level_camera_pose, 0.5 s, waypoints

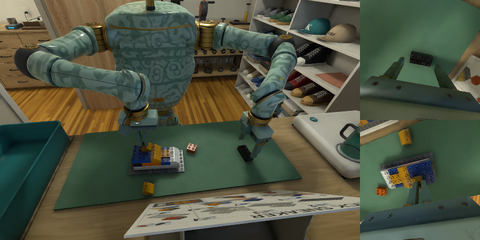R -122 421 377, 0 100 -1, -100 0 -6, 8. L 250 466 403, -1 100 0, 22 0 -98, 78. Base. Camera 1366, 0 65 76, 100 0 0
R470605344500600499400500494008 L563617351499600500522500402078 B500500500

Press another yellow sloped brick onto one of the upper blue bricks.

R470605344500600499400500494000 L563617350499600500522500402078
